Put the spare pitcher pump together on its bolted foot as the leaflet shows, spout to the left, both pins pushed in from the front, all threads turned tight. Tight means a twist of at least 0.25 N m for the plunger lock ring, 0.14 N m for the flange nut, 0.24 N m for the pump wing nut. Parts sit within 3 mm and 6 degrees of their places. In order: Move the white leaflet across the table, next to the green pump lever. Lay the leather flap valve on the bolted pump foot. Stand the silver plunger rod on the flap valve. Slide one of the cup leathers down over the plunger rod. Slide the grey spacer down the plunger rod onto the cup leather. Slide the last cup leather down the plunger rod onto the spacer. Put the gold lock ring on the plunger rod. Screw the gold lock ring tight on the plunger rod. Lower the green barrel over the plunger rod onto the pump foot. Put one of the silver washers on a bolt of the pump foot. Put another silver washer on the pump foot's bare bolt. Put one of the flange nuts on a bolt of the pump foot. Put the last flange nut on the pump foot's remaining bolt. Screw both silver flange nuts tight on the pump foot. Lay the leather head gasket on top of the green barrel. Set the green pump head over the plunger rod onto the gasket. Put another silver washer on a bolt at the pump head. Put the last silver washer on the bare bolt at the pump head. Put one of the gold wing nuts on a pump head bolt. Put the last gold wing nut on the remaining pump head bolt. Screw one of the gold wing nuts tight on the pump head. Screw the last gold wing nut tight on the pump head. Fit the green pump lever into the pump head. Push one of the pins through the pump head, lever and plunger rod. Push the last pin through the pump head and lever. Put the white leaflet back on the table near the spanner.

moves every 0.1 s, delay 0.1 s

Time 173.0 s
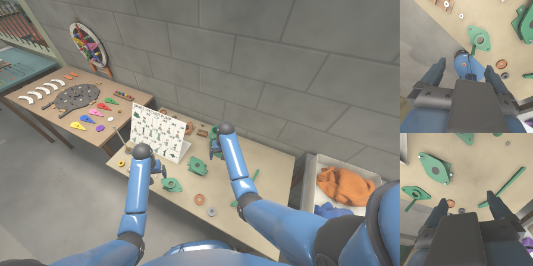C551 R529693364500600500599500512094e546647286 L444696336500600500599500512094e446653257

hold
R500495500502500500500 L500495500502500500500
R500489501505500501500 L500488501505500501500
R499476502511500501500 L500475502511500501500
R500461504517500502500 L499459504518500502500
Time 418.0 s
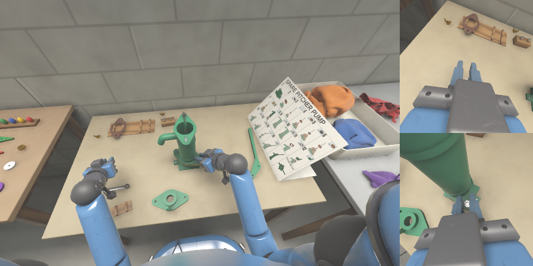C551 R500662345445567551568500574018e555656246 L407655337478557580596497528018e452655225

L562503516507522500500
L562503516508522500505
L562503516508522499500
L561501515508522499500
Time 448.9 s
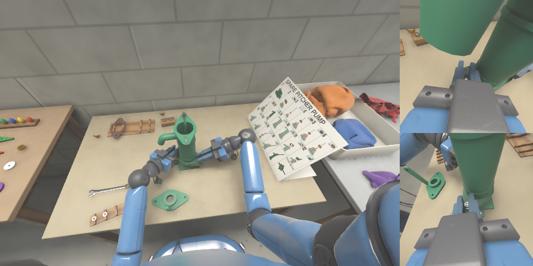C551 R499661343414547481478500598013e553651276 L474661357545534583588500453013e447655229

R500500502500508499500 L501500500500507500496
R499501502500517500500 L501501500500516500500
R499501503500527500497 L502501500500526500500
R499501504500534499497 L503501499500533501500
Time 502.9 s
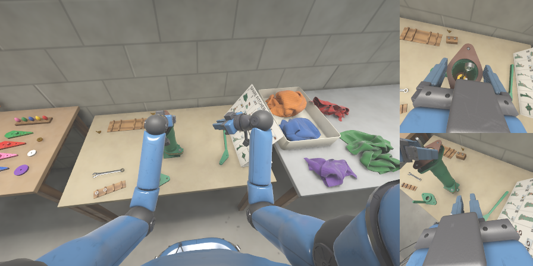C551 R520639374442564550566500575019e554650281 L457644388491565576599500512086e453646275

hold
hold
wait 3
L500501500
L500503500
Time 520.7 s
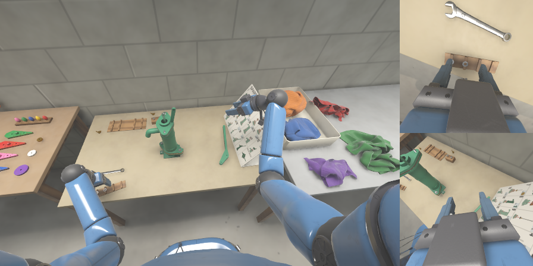C551 R540638400440564547561499579060e563638302 L377703326494598516592499538061e432652255

L500500500500500500497
hold
L500499499500500500497
hold
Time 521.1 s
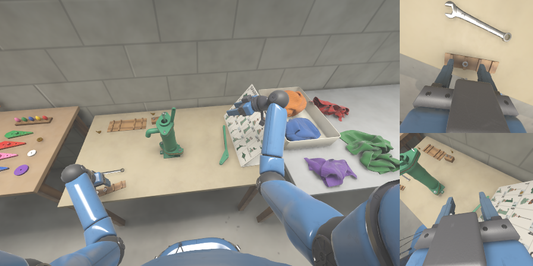C551 R540638400440564547562500579060e563638302 L377703326494598516592499538058e432652255

L500500500500500500497
hold
L500500500500500500497
hold
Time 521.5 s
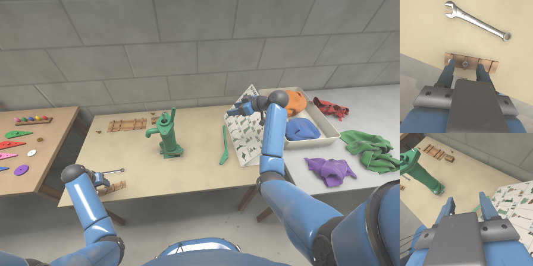C551 R540638400440564547562500579060e563638302 L377703326494598516592499538052e432652255

L500499500500500500497
hold
L500500500500500500497
hold
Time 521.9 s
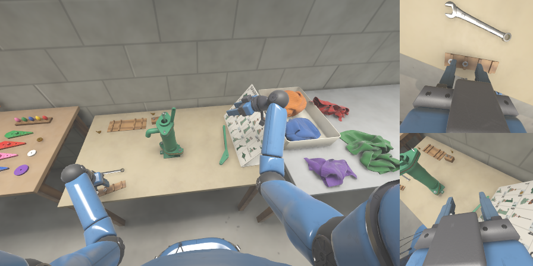C551 R540638400440564547562500579060e563638302 L377703326494598516592499538043e432652255

L500500500500500500497
hold
L500499499500500500497
hold
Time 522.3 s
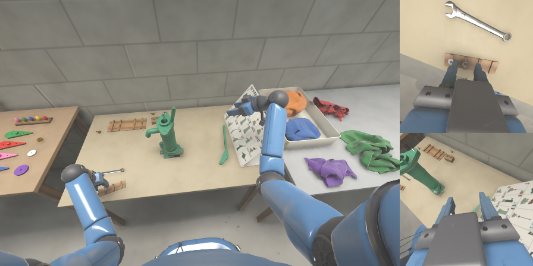C551 R540638400440564547562500579060e563638302 L377703326494598516592499538040e432652255

L500500500500500500497
hold
L500500500500500500497
L500503500
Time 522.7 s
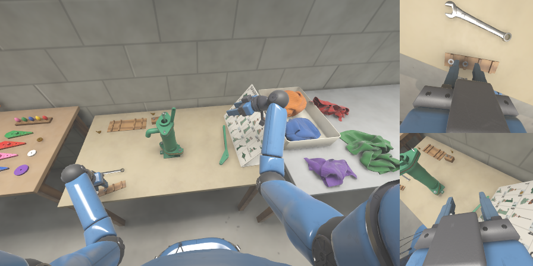C551 R540638400440564547562500579060e563638302 L377703326494598516592499538034e432652255

L500508500500500501497
L499513500
L499516500500500500497
L499514500
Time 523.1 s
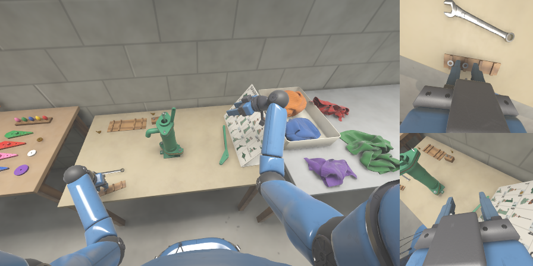C551 R540638400440564547562500579060e563638302 L377707326493598516592500538028e432652254

L500510500
L500506500
hold
hold
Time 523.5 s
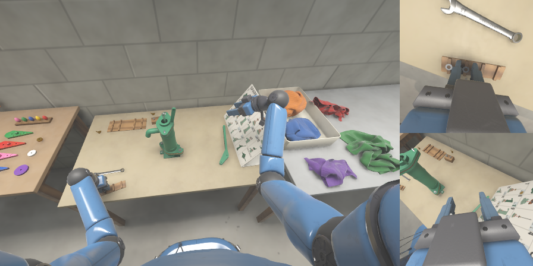C551 R540638400440564547562500579060e563638302 L377712326493598516592500538025e432652255

L500499500500500500497
hold
hold
hold
L500500500500500500497
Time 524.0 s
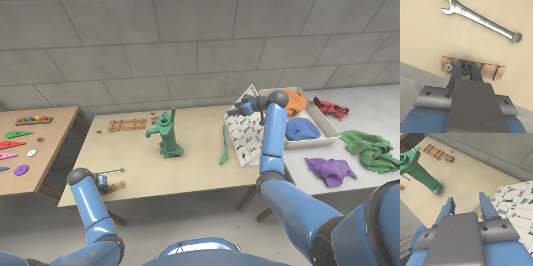C551 R540638400440564547562500579060e563638302 L377712326493598516592500538022e432652255

hold
L500500500500500500497
hold
L500499500500500500497
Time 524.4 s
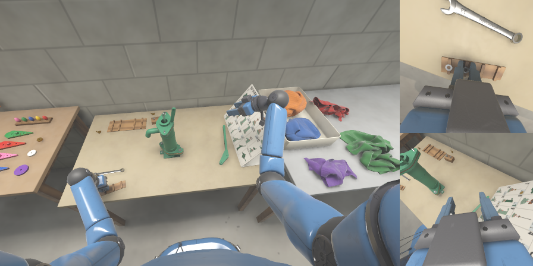C551 R540638400440564547562500579060e563638302 L377712326493598516592500538016e432652255

hold
hold
hold
L500497499
L500492500
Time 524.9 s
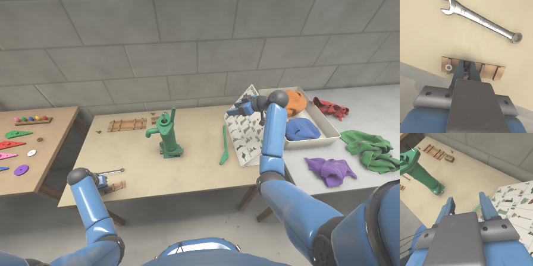C551 R540638400440564547562500579060e563638302 L377711326493598516592500538015e431652255

L502482505
L504474513500501500500
L509469527499503500500
L515466541499504499500
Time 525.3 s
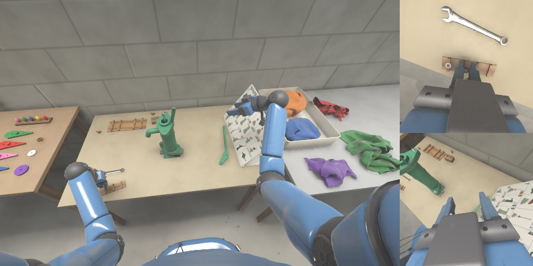C551 R540638400440564547562500579060e563638302 L379701333493599516593500536015e430651259

L520467547499505499500
L523469547499505499500
L526469546499505499500
L528468545499505499500
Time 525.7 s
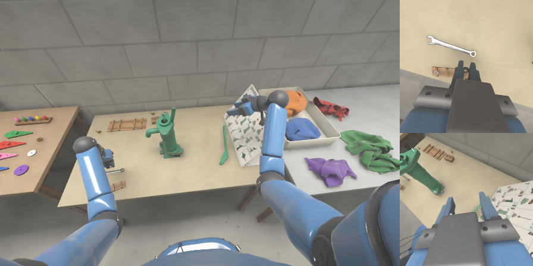C551 R540638400440564547562500579060e563638302 L387688351495599515595500530015e427646271

L530468543500506499500
L531468542500506500500
L532468541500506500500
L534468541500507500500
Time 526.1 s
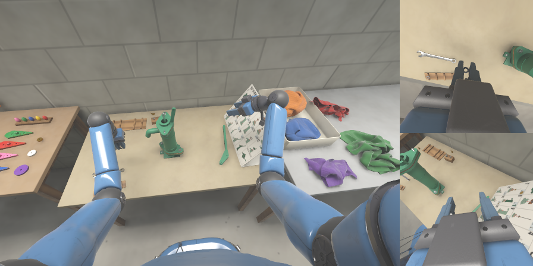C551 R540638400440564547562500579060e563638302 L401674370497599514598500522015e428638287

L536469539500507500500
L538469537500507500500
L540469535500507499500
L542470533500507499500
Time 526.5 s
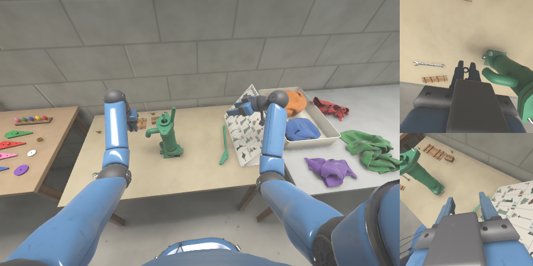C551 R540638400440564547562500579060e563638302 L420658390499599514600500510015e434622306

L545470531501508500500
L547471528501508500500
L548471520501508500500
L548472512502508500500
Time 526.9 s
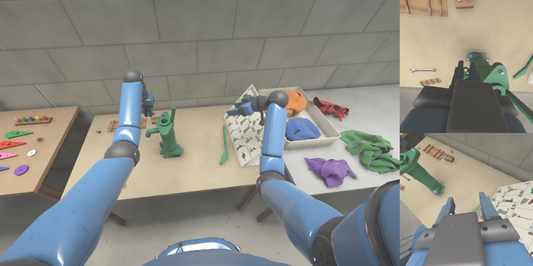C551 R540638400440564547562500579060e563638302 L441645402500599514600500498015e443608316

L542480504503507500500
L534489499503506500500
L520499498
L509506498500502500500
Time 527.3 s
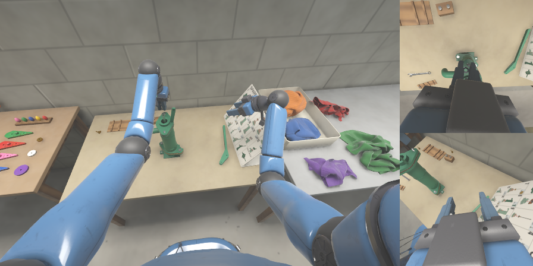C551 R540638400440564547562500579060e563638302 L455640403501598518599501489015e451607317

L502507499
L500503500500500499500
hold
hold
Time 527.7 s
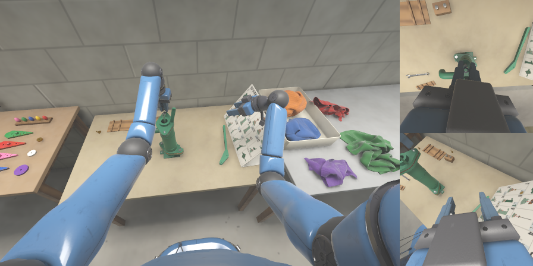C551 R540638400440564547562500579060e563638302 L456642403502598517599500488015e451608316

hold
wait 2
L500502500
L500505500
L500507500
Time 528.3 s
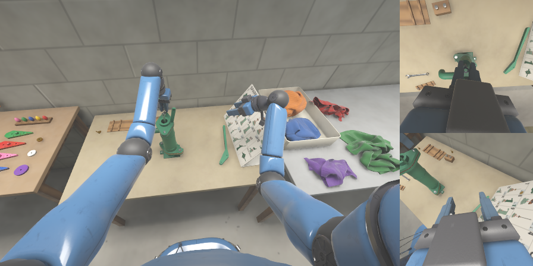C551 R540638400440564547562500579060e563638302 L456643403502598517599500488015e451608316

L499507500
L499505500
L500504500
L500503500
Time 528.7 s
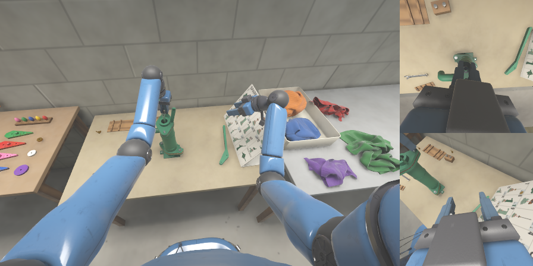C551 R540638400440564547562500579060e563638302 L456645403502598517599500488015e451609316

L500503500
hold
hold
hold
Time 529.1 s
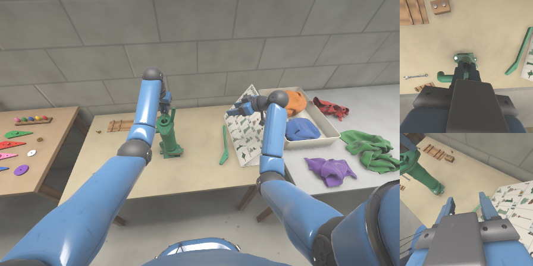C551 R540638400440564547562500579060e563638302 L456647403502598517599500488015e451609315

hold
hold
L500500499
L500501499500500500506
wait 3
